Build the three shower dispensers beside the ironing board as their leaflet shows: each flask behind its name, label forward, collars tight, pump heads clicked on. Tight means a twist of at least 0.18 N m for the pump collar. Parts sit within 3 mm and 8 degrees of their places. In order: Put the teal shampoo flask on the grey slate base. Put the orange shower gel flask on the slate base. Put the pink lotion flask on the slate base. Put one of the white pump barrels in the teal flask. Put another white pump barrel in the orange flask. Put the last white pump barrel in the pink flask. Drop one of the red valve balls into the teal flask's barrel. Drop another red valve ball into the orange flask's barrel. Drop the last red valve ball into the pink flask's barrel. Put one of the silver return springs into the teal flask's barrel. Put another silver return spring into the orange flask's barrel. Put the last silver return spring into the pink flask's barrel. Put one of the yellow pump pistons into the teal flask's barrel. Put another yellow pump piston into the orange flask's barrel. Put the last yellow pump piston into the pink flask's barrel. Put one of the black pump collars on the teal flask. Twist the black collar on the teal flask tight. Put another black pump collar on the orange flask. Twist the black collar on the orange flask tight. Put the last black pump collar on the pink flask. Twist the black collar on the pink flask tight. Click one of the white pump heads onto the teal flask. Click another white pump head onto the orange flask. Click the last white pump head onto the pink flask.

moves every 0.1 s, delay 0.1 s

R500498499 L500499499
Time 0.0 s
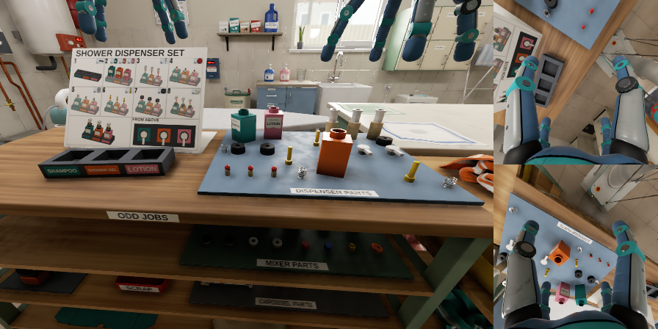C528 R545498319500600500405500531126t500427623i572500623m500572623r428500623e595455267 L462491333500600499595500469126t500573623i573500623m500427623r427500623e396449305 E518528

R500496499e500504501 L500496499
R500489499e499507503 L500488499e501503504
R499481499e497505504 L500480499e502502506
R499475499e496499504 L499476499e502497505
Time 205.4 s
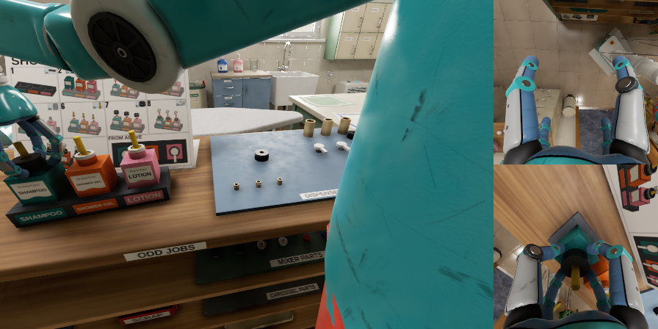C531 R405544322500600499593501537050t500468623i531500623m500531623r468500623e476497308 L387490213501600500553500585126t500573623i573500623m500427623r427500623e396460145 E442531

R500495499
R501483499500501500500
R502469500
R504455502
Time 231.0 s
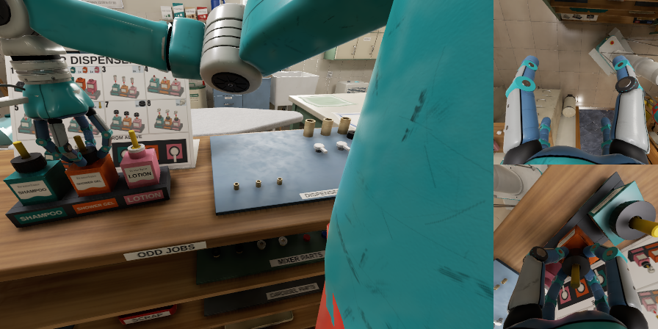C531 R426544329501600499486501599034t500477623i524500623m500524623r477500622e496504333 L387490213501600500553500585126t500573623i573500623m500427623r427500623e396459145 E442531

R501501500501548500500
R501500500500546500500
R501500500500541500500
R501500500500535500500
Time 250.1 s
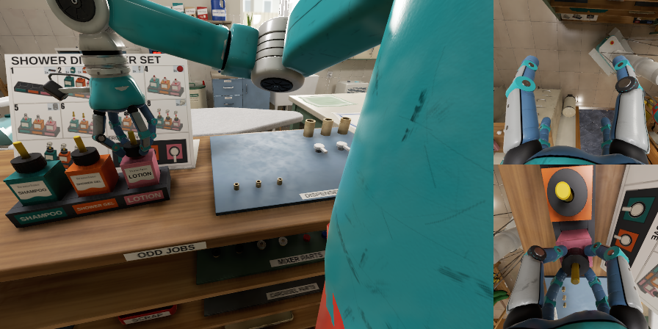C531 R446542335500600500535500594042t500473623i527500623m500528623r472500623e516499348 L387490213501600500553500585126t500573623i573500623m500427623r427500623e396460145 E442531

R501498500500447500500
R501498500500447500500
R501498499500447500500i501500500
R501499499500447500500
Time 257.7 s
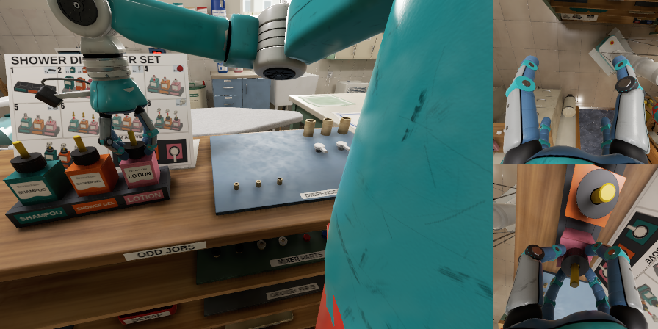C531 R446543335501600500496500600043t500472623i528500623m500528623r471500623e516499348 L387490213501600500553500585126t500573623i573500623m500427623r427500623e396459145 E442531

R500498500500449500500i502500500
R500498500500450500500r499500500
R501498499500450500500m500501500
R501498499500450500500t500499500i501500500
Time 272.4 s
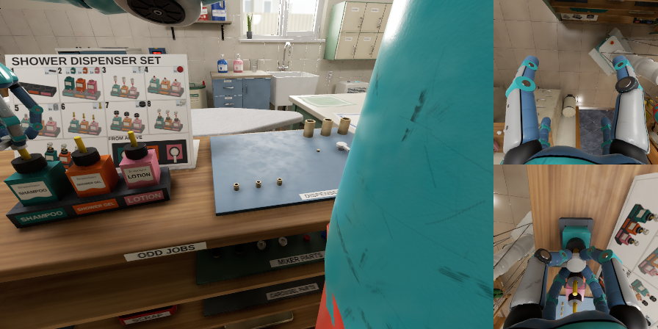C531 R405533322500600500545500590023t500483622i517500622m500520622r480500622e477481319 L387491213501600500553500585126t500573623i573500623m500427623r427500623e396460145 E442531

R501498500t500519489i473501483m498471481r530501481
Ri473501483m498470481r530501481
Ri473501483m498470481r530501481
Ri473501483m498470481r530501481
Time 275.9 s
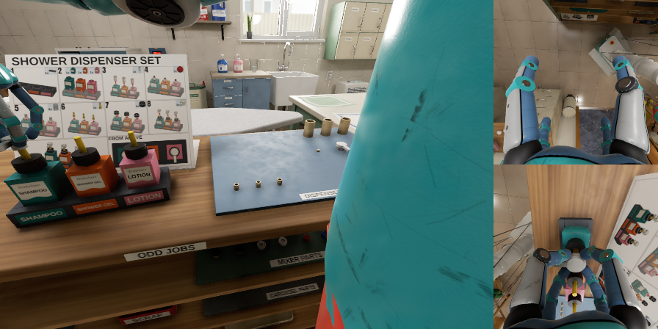C531 R405533322500600500544500590028t500481622i519500622m500522622r478500623e477481319 L387491213501600500553500585126t500573623i573500623m500427623r427500623e396460145 E442531

Rt500497500i503500500m500503500r497500500
Rt500492500i508500500m500507500r493500500
Rr495500500
Rt500495501i506500501m500503501r497500500
hold
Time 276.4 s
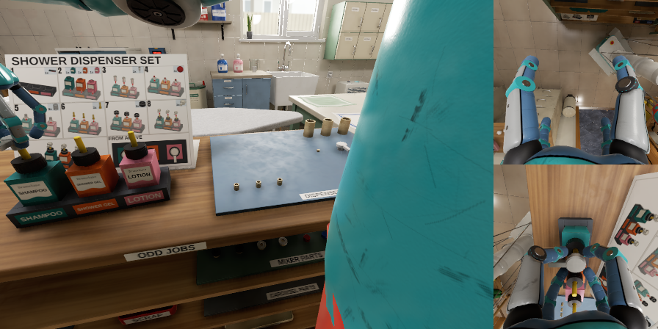C531 R405533322500600500544500590042t500473623i527500623m500528623r472500623e478481319 L387491213501600500553500585126t500573623i573500623m500427623r427500623e396460145 E442531

R501497499
R503488500t500499500
R507478501
R521478507
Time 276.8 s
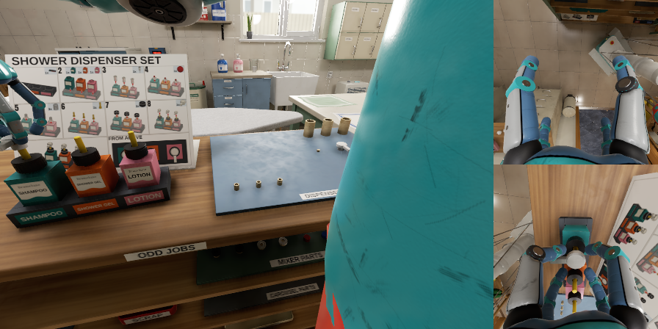C531 R406528323500600500544500590043t500472623i527500623m500528623r472500623e479480321 L387491213501600500553500585126t500573623i573500623m500427623r427500623e396460145 E442531

R537485513
R550494519500501500500
R557500521
R559504521500502499500e555506542
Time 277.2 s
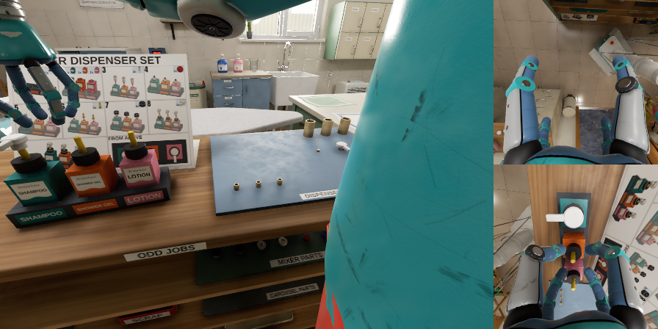C531 R425525330499600501545500589043t500472623i528500623m500528623r472500623e496485340 L387491213501600500553500585126t500573623i573500623m500427623r427500623e396460145 E442531

R560505521e558497538
R561506521499502499500
R561507521499502500500
R560508521
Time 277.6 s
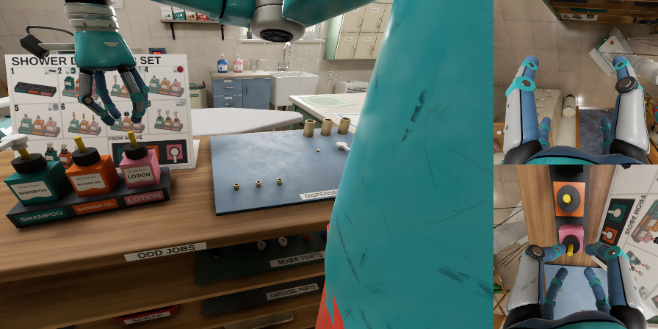C531 R451529339499600500548500588043t500472623i528500623m500528623r472500623e522486354 L387491213501600500553500585126t500573623i573500623m500427623r427500623e396460145 E442531

R560509522500502499500
R560509521
R560509521500502500500
R559509521500502500500
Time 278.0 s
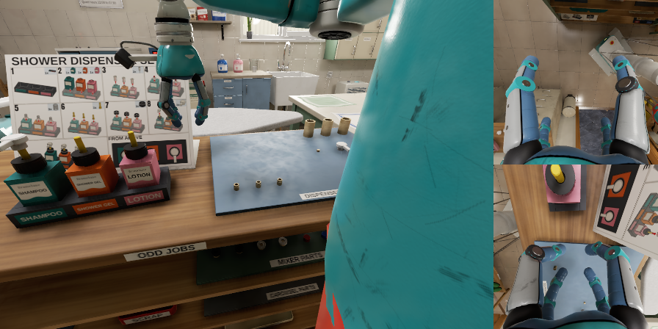C531 R477533349499600500550500587043t500472623i528500623m500528623r472500623e549483358 L387491213501600500553500585126t500573623i573500623m500427623r427500623e396460145 E442531

R559510521499502499500
R559510521499502499500
R559510522500502500500
R559510521
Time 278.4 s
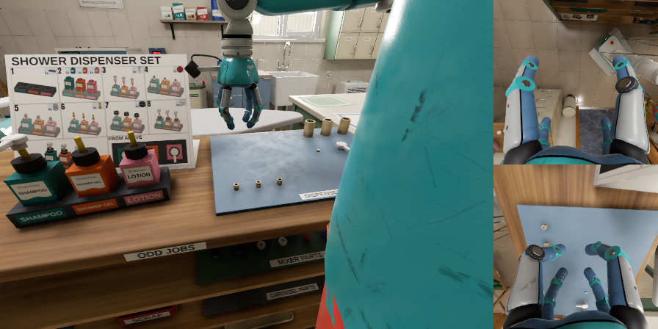C531 R503538358500600500553500585043t500472623i528500623m500528623r472500623e574470354 L387491213501600500553500585126t500573623i573500623m500427623r427500623e396460145 E442531

R560510521500501500500
R559510521500502500500
R558510522500502500500
R559511522500502500500
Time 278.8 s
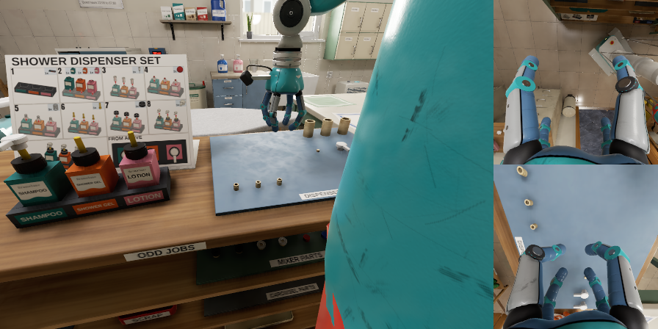C531 R528543368500600500555500584043t500472623i528500623m500528623r472500623e583448345 L387491213501600500553500585126t500573623i573500623m500427623r427500623e396460145 E442531

R559511521
R559510521500501500500
R559510521500501500500
R557511521500501500500
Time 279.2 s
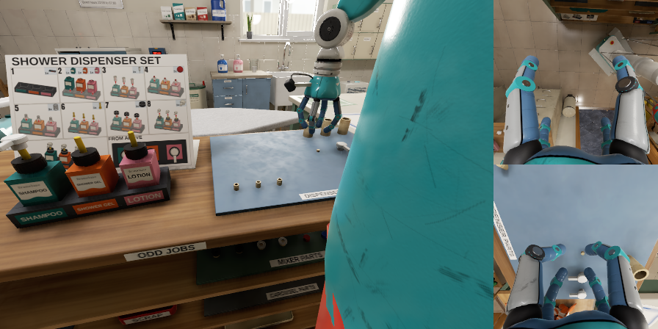C531 R554548377500600500557500582043t500472623i528500623m500528623r472500623e584439340 L387491213501600500553500585126t500573623i573500623m500427623r427500623e396460145 E442531

R553512520500501499500
R542513515
R529515509500500500500
R516512505
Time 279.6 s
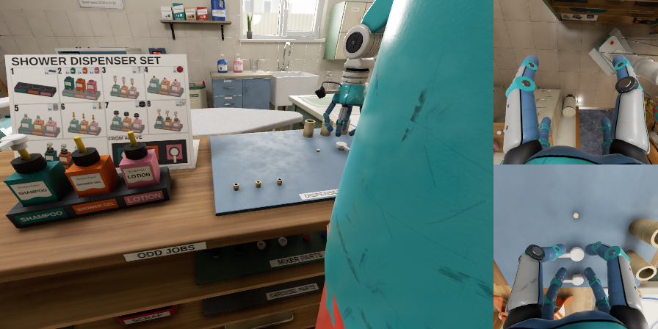C531 R572554384500600500558500582043t500472623i528500623m500528623r472500623e586443341 L387491213501600500553500585126t500573623i573500623m500427623r427500623e396460145 E442531

hold
hold
hold
R501500499
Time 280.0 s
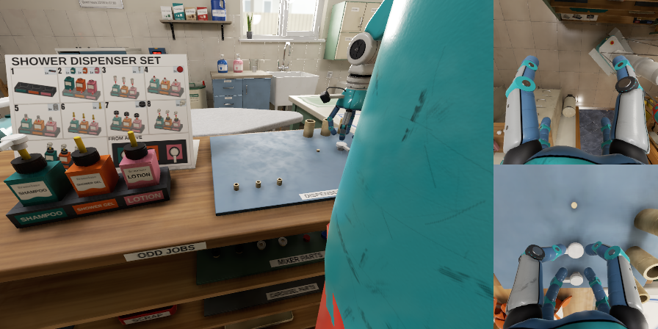C531 R574555385500600500558500582043t500472623i528500623m500528623r472500623e586444342 L387491213501600500553500585126t500573623i573500623m500427623r427500623e396460145 E442531

R501508499
R500516499
R499518500
R500515500500499500500
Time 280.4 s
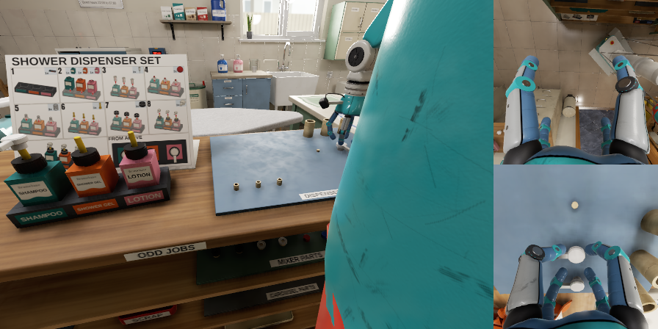C531 R574561384500600500558500582043t500472623i528500623m500528623r472500623e586449343 L387491213501600500553500585126t500573623i573500623m500427623r427500623e396460145 E442531

R501508500
R501502499
hold
hold
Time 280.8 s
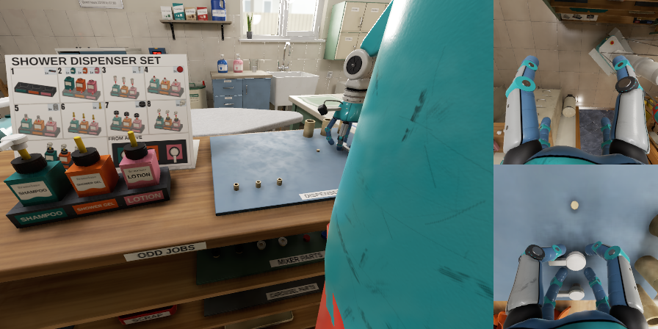C531 R574564384500600500557500582043t500472623i528500623m500528623r472500623e586451344 L387491213501600500553500585126t500573623i573500623m500427623r427500623e396460145 E442531

Rt500504500i496500500m500496500r504500500
Rt500505500i495500500m500495500
R500499500t500505500i495500500m500495500r505500500
Rt500505500i495500500m500495500r505500500
Rt500505500i495500500m500495500r505500500
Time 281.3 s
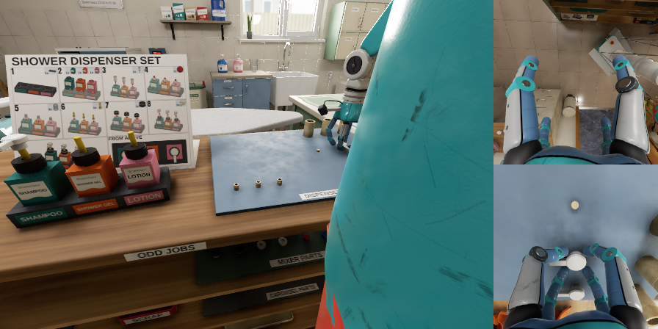C531 R574564384500600500557500582032t500477623i522500623m500523623r477500623e586451344 L387491213501600500553500585126t500573623i573500623m500427623r427500623e396460145 E442531

Rt500505500i495500500m500495500r505500500
Rt500505500i494500500m500494500r505500500
Rt500503498i495500497m500495497r504500498
Rt500507496i489500494m500488494r511500495
Rt500511494i483500491m500483491r517500491
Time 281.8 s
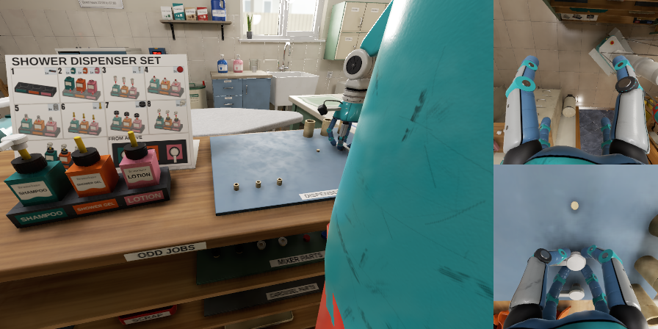C531 R574564384500600500557500582026t500480623i520500624m500520624r480500623e586451344 L387491213501600500553500585126t500573623i573500623m500427623r427500623e396460145 E442531

R500496499
R497485498
R491473496
R475469491
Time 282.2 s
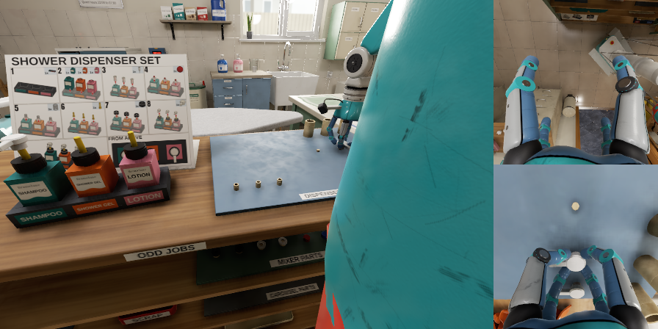C531 R572560384500600500557500582025t500481623i519500623m500519623r481500623e586446342 L387491213501600500553500585126t500573623i573500623m500427623r427500623e396460145 E442531

R459471484500499500500
R447477480
R442483478500499500500
R440486477500499500500
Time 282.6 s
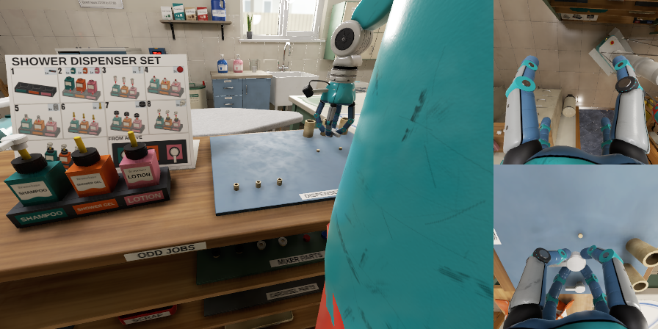C531 R554549377500600500556500583025t500481623i519500623m500519623r481500622e584441341 L387491213501600500553500585126t500573623i573500623m500427623r427500623e396460145 E442531

R440486477500499500500
R440485477500499500500
R440484477500499501500
R440484477500498501500e488546521
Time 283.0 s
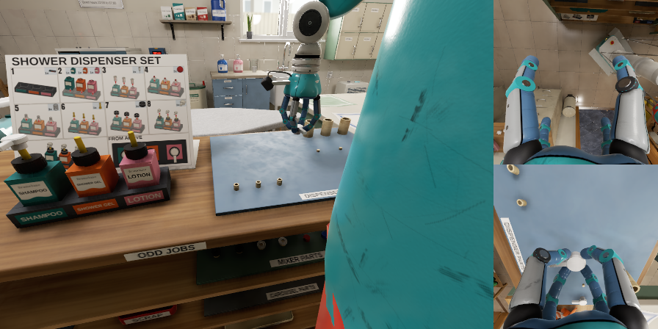C531 R524542366500600500554500584025t500481623i519500623m500519623r481500622e583452346 L387491213501600500553500585126t500573623i573500623m500427623r427500623e396460145 E442531

R440484477e477551523
R440484477500499500500e467550522
R441484477499499500500e456546520
R441484477499498500500
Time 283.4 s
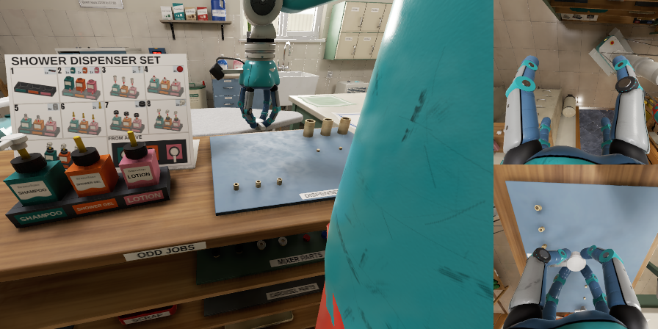C531 R501535357500600500552500585025t500481623i519500623m500519623r481500622e569471356 L387489213501600500553500585126t500573623i573500623m500427623r427500623e396459146 E442531

R440483477500498500500
R441484476500498500500
R440483477
R440485477500498501500
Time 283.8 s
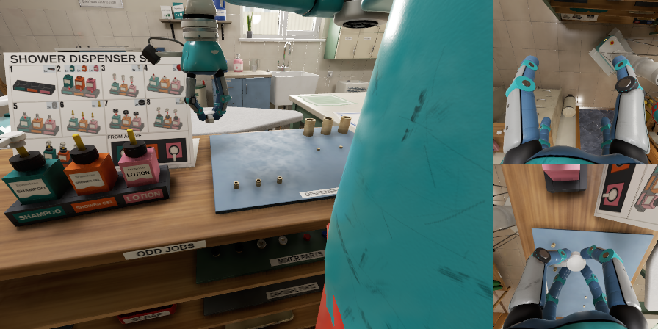C531 R471528346500600499550500587025t500481623i519500623m500519623r481500622e542483358 L387490213501600500553500585126t500573623i573500623m500427623r427500623e396459145 E442531

R440487476
R440489476
R440490476500499500500
R443493477501498500500
